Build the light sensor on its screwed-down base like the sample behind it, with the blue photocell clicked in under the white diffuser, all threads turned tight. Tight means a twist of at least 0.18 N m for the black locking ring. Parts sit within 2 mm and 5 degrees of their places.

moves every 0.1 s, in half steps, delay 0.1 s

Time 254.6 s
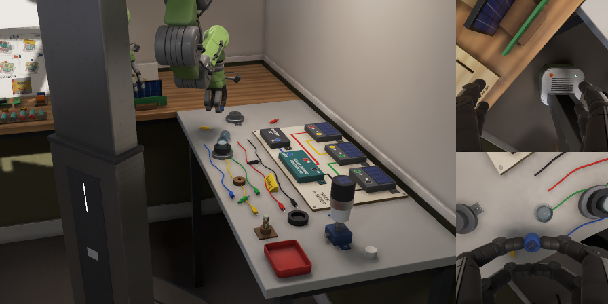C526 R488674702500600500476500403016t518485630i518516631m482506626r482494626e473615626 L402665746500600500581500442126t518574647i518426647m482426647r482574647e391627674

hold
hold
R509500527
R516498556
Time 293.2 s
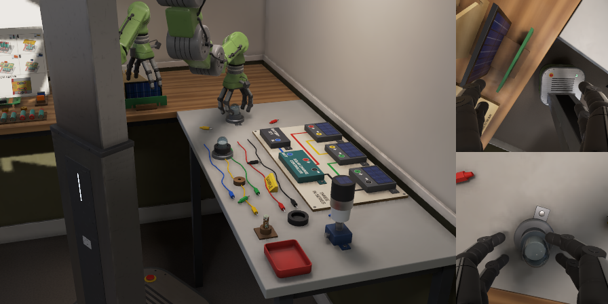C526 R506690741500600500415500447081t519446649i518543649m482554650r482446650e482619668 L418665758500600500571500429126t518574647i518426647m482426647r482574647e396627689

Rt500492498i500510497
Rt500497499i500504499
R500492496t500504500i500498500m500498500r500502500
R500468496t500512500i500491500m500492500r500509500
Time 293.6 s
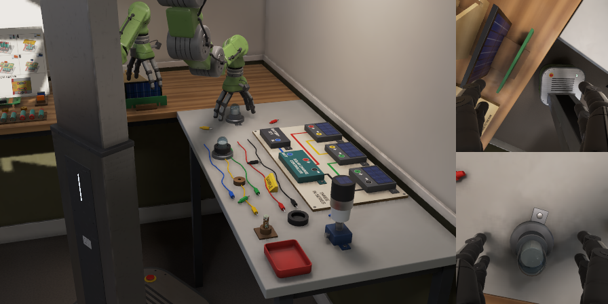C526 R505692741500600500415500447126t519427647i518573647m482573647r482426647e482620668 L418666759500600500571500429126t518574647i518426647m482426647r482574647e396627689

R501442497t500513500i500488500m500489500r500512500
R501420493t500509499i500489499m500490499r500510499
R505406484t500505499i500489499m500490499r500510499
R513396469t500504500i500489500m500489500r500510500
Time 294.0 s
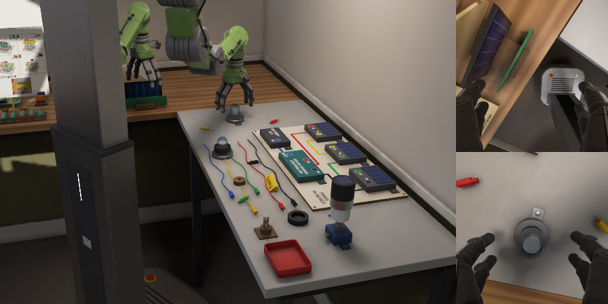C526 R506681741500600501415500447105t519440647i518561647m482562647r482438647e482618667 L418666759500600500571500429126t518574647i518426647m482426647r482574647e396627689

R524394456t500504500i500488500m500488500r500512500
R553420441t500506500i500487500m500488500r500512500
R583452430t500507500i500488500m500488500r500511500
R602480422t500508500i500490500m500488500r500512500
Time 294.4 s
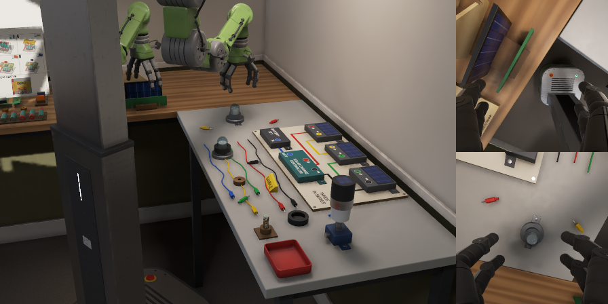C526 R511661733500600501415501447085t519446647i518547646m482548647r482451647e483614661 L418665759500600500571500429126t518574647i518426647m482426647r482574647e396627689

R605494421t500508500i500495500m500495500r500505500
R596502412497500499500t500509500i500496500m500495500r500505500
R584500402t500509500r500503500
R567498391t500499500i500496500m500495500r500505500
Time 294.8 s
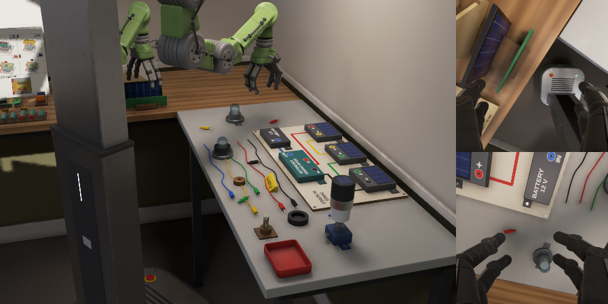C526 R532659716499600501415500447066t519456647i518538646m482539647r482461647e489613654 L419666759500600500571500429126t518574647i518426647m482426647r482574647e396627689

R554498382t500503500i500491499m500491499r500510499
R541500375t500501500i500499500m500499500r500501500
R533500372t500506499i500496499m500496499r500504499
R529502373t500503499i500504500m500504500r500496500
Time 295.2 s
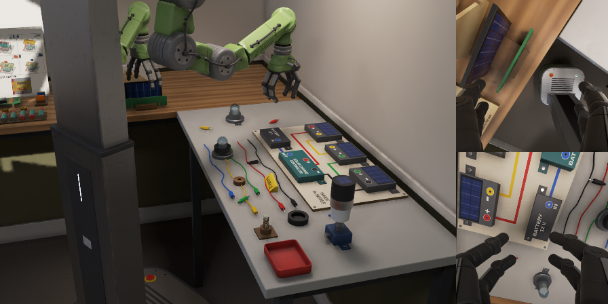C526 R545659692500600501415500447056t519461647i518532646m482532646r482468646e489614642 L418665758500600500571500429126t518574647i518426647m482426647r482574647e396627689

R526502372t500502500
R527500373i500504501
R527500373
R527500373
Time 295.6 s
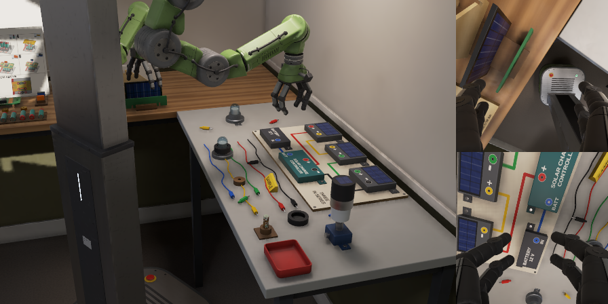C526 R551659666500600501415501447056t519464646i518535646m482535646r482465646e484614631 L418665758500600500571500429126t518574647i518426647m482426647r482574647e396627689

R526500372
R528500371
R528500371
R526500372
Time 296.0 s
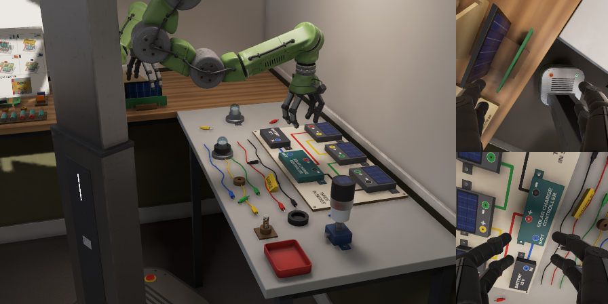C526 R556659640500600501415500447057t519464646i518536647m482536646r482464646e482613626 L418665759500600500571500429126t518574647i518426647m482426647r482574647e396627689

R521500372
R510500371
R498498370
R480500371
